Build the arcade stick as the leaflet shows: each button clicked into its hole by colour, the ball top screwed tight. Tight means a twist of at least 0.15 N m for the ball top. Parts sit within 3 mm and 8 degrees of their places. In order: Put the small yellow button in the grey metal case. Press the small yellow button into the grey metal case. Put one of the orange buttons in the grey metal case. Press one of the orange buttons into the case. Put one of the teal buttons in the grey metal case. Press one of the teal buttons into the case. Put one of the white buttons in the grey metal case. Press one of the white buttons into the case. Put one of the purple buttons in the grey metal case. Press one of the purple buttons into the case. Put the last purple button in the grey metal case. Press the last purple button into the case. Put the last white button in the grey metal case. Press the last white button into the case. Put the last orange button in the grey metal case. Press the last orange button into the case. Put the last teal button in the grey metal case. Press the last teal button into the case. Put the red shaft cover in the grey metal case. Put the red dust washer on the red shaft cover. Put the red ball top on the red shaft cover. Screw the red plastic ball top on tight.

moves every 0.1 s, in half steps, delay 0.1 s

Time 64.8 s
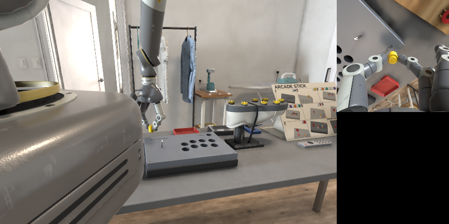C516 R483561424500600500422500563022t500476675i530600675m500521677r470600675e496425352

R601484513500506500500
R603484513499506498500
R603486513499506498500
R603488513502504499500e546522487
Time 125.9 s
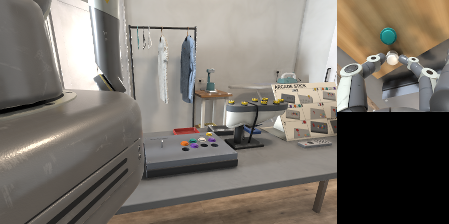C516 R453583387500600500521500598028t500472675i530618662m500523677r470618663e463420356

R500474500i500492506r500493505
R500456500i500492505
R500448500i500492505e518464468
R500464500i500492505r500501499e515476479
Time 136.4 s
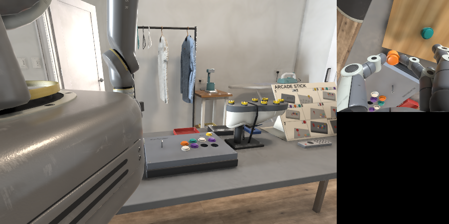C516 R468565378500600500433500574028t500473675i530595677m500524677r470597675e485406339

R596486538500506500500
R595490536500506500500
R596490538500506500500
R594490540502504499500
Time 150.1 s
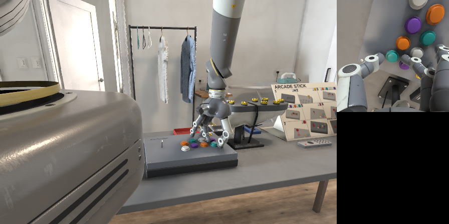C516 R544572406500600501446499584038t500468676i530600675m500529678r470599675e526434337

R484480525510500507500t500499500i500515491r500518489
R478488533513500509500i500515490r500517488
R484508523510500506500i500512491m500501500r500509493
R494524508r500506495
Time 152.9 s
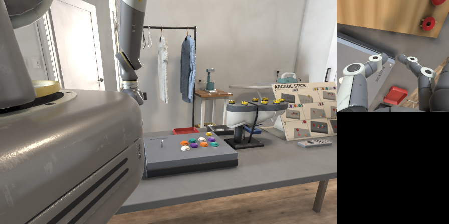C516 R459564418500600500446500584022t500476676i530625657m500521678r470624657e485423354

R397504496
R395504496
R395506494
R397508496
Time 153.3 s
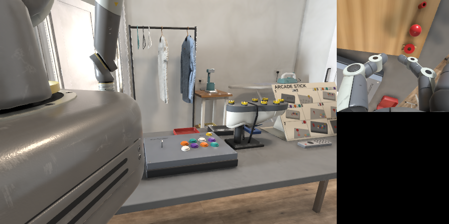C516 R436565417500600500446500584022t500476676i530625657m500521678r470624657e472424358

R398510497
R401514496
R410518498
R429526497
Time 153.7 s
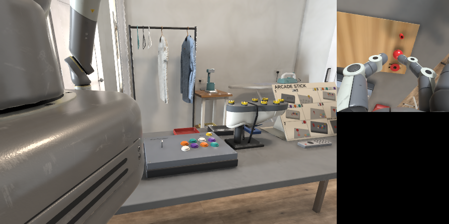C516 R416568416500600500446500584022t500476676i530625657m500521678r470624657e458428361

R448530498
R473522499
hold
hold
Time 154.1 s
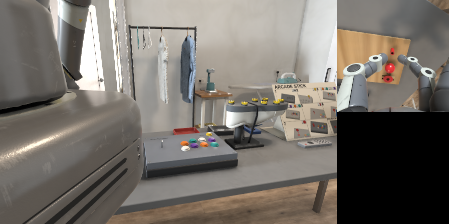C516 R404573416500600500446500584022t500476676i530625657m500521678r470624657e450434363

hold
R500522500
R502544501500498500500
R502546501e500534516
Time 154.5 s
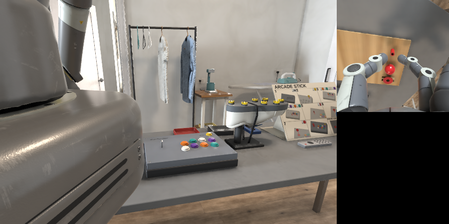C516 R404575416500600500446500584022t500476676i530625657m500521678r470624657e450435364

R501532502500500500500
R502518499
R500508500
R500504500
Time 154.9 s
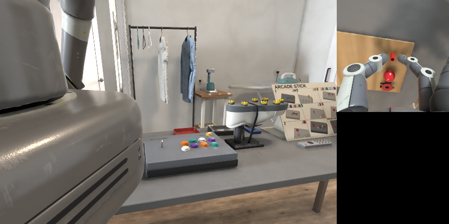C516 R405583416500600500446500584022t500476676i530625657m500521678r470624657e450441367

hold
hold
Rt500505500m500496500
Rm500495500
Rt500506500m500495500
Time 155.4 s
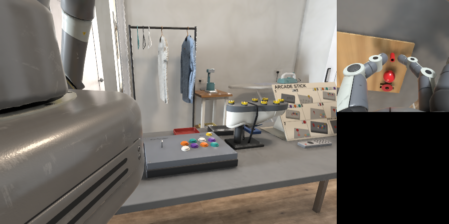C516 R405583416500600500446500584022t500476676i530625657m500521678r470624657e450441367

Rt500506500m500495500
Rt500505500m500495500
Rt500506500m500495500
Rt500502499m500496498r500499501
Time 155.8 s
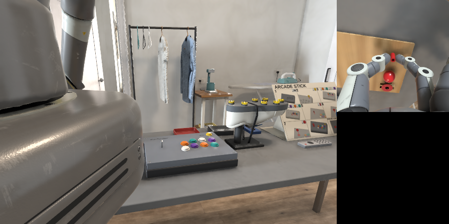C516 R405583416500600500446500584009t500483676i530625657m500515679r470624657e450441367

Rt500505497i500497503m500491496r500495505
R500498500t500507496i500492507m500487494r500493506
R500492500i500491508m500488495r500493506
R500484500t500508497i500491507m500488495r500492506
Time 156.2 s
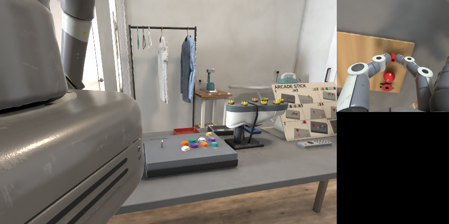C516 R404583416500600500446500584007t500484676i530622660m500514678r470621661e450441367

R500478500i500491506r500492506
R500472500i500493505r500492506
R500464500i500492505r500492505
R502462499i500492505r500493505
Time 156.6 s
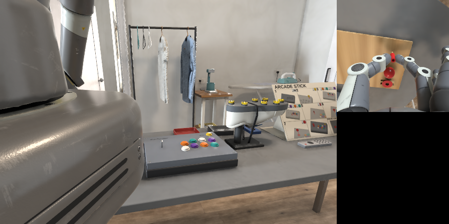C516 R404579416500600500446500584007t500484675i530611668m500514678r470613667e450438365

R502474499
Ri500495502r500496502
Ri500497502r500502499
Ri500497502r500502498
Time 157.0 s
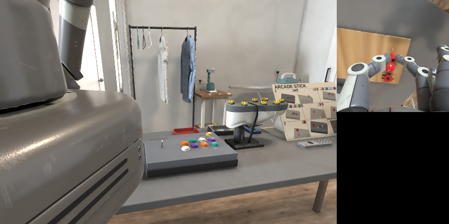C516 R405573416500600500446500584007t500484675i530602673m500514678r470604673e451434364

R504496499i500496502r500499500
R520480497i500499500r500498501
R542466494r500495503
R568466489i500499500r500495502
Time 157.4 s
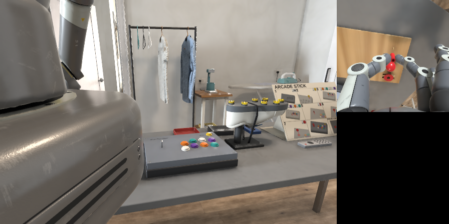C516 R406571416500600500446500584006t500484675i530598675m500514678r470604672e452432363

R587474484
R597480483i500497501r500498501
R601484484i500497501r500496502
R603484484
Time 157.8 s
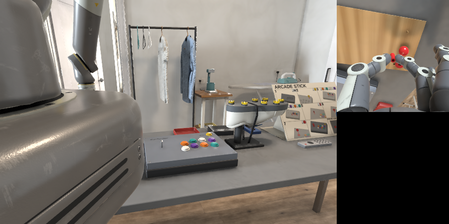C516 R421566413500600501446499584006t500484675i530597675m500514678r470599674e464424358

R601480484
R601474484
R601472484
R601474484e561478464
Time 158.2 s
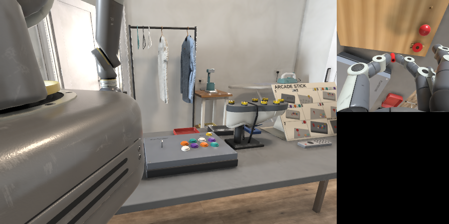C516 R447561409500600501445499584006t500484675i530595676m500514678r470596676e477417352

R603474484
R603478484
R601482484
R596488486
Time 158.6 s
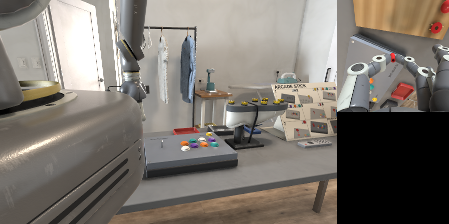C516 R469555406500600501446499584006t500484675i530595676m500514678r470595676e490412343

R586496487
R570512489
R550522492
R526518497
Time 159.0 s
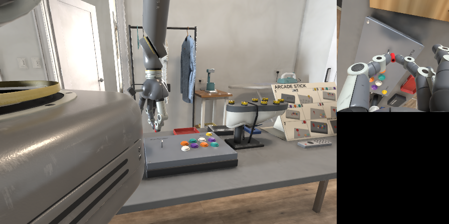C516 R488555403499600500445500584006t500484675i530595676m500514678r470595676e499412338

hold
hold
hold
R501512498507500502500
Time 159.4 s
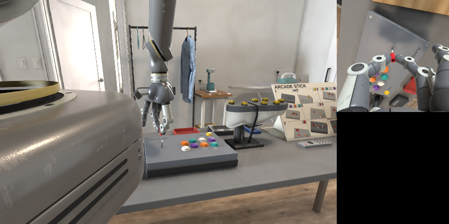C516 R491557403500600500446500584006t500484675i530595676m500514678r470595676e500413339

R503524495514500504500
R503524495512502505500
R501518498
R501514502
